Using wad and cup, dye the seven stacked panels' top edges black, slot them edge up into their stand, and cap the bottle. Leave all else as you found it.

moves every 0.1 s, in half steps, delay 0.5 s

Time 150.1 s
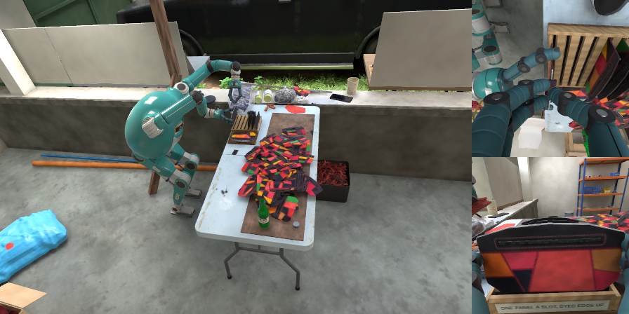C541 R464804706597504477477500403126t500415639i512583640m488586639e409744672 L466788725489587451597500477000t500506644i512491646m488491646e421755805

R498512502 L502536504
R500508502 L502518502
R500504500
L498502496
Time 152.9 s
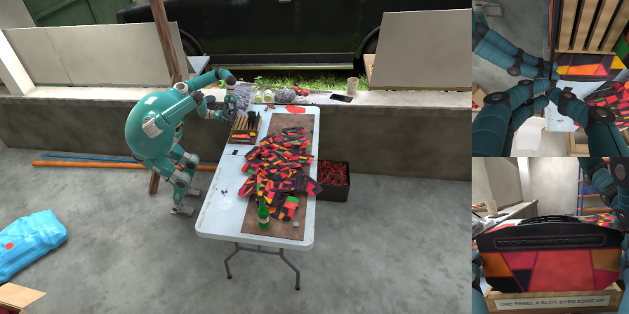C541 R463805706597503477477500403126t500414639i512583640m488585639e409746673 L457794688489587452597500477000t500506644i512491646m488491646e439762785

R502488500 L511426519
R516480497 L528436538502500500500
R534478494 L548456559506500500500
R555484489 L563474574508500500500
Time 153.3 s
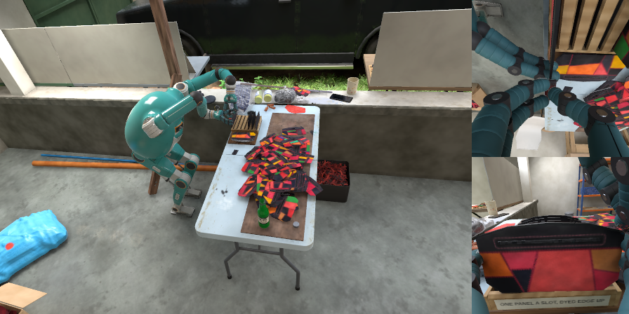C541 R463805706597503477477500403126t500414639i512583640m488585639e409746673 L457792688489587451597500477000t500506644i512491646m488491646e439760785

R569492486500498502500 L569486578508500498500
R573496484500498504500 L571492580510500497500
R569496484e524514461 L571496580510500497500
R549504489500500502500e520520471 L569502580510500497500e502492496
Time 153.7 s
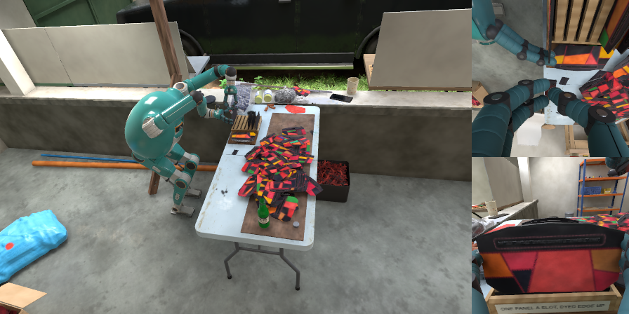C541 R466802706597503477477500403126t500414639i512583640m488585639e409743671 L462778695489587452597500478000t500506644i512491646m488491646e438755786

R526510494e511516487 L567510578510500497500e502492494
R508506500e504508496 L552528565508500498500
Re500500498 L535548550506500498500
L520558535506498498500
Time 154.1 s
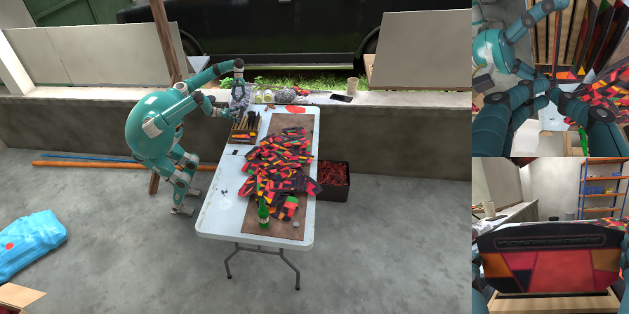C541 R480800702597504478478500402126t500414639i512583640m488585639e413744665 L477775712490590458597500477000t500506644i512491646m488491646e437754787

L510562525
L505566520502500500500
L505566520502500500500
L505566520504500498500
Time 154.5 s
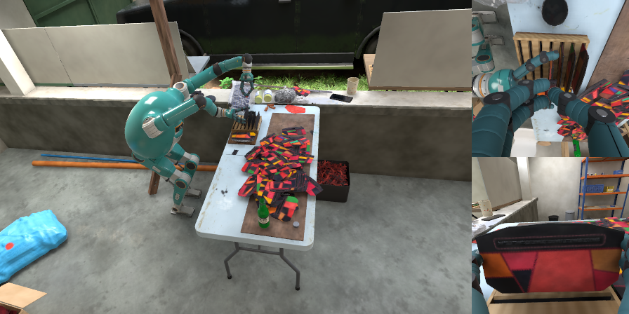C541 R486802701597505478478499403126t500414639i512583640m488585639e414747663 L489778726491592462597500477000t500506644i512491646m488491646e437754787

L503564518
L503552514
L503536512
Rt500526510i500479508m500478509 L500518506
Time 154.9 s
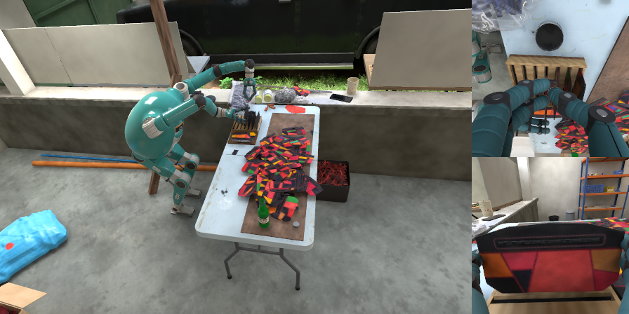C541 R486802701597505478478499402126t500414639i512583640m488585639e414746663 L492793733491593465597500477000t500506644i512491646m488491646e435760791

L500506502502500500500
hold
hold
R500516500508500500500
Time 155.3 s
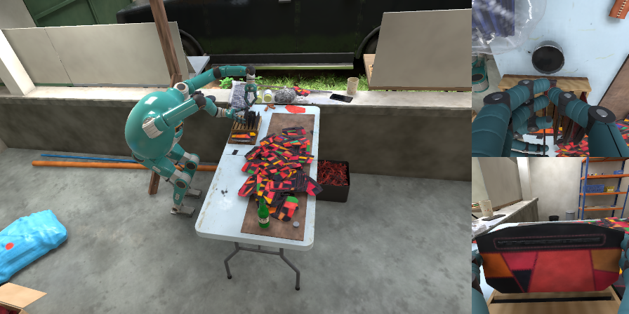C541 R486802701597505478478499402126t500414639i512583640m488585639e414746663 L493805737492594466597500477000t500506644i512491646m488491646e434763794

R500532500514500497500
R500536500
R500532500
R498522498498500500500
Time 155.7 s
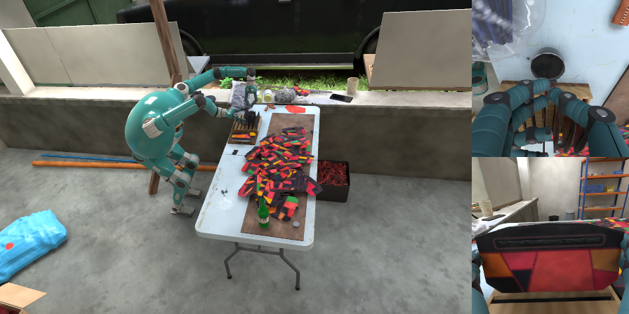C541 R486802701597505478478499402126t500414638i512582641m488584640e414746663 L493807737492594467597500477000t500506644i512491646m488491646e434764794

R498512496496500500500
R500512498492500502500
R500514502490500503500t500520509i500486506m500485507
R500510504492500502500t500507503i500495502m500495502
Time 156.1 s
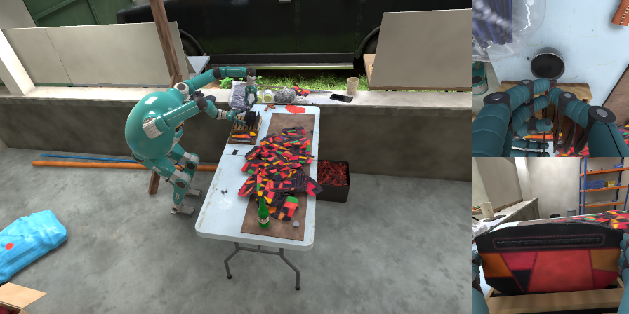C541 R486808701597505478478506403126t500413638i512582641m488584640e415752664 L493807737492594467597500477000t500506644i512491646m488491646e434764794

R500504504t500499500i500501500m500501500
R500502502500500500500t500498498i500502498m500502498
R500502502t500497498i500503498m500503498
Rt500497497i500503497m500503497
